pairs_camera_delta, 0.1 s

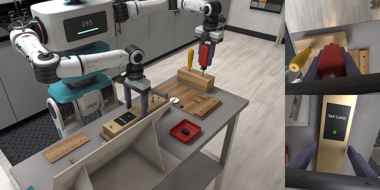R -25 66 1037, 2 83 56, -71 -38 59, 85. L 313 -168 1219, 1 82 57, 70 40 -59, 42. Base. Camera 696, -2 -83 -55

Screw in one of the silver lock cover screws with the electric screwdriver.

R: position x=-8 y=-23 z=-16 rotation rx=+2.0 ry=+1.0 rz=-1.5 grip=-40 | L: position x=-3 y=-33 z=-24 rotation rx=-0.1 ry=+0.1 rz=-0.1 grip=-10
